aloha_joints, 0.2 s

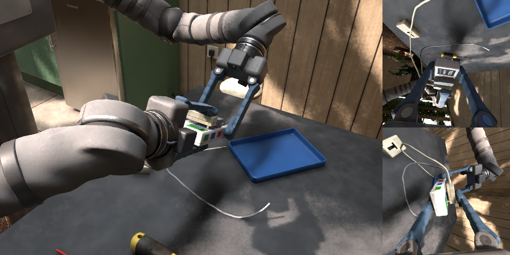R joints 54 38 -58 97 -91 60 -152, 559 -1 178, 9 88 -46, 8 46 89, 48. L joints 45 29 -36 85 128 -102 -29, 557 63 144, -11 -80 -59, 99 -12 -2, 59. Camera 753 -475 535, -34 75 -57, 91 42 1
[0.794, 0.500, -0.621, 1.477, 2.230, -1.786, -0.500, 0.47, 0.941, 0.670, -1.015, 1.690, -1.584, 1.039, -2.657, 0.39]

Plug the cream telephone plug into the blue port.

[0.790, 0.500, -0.618, 1.477, 2.230, -1.782, -0.503, 0.39, 0.939, 0.669, -1.014, 1.690, -1.581, 1.036, -2.657, 0.07]
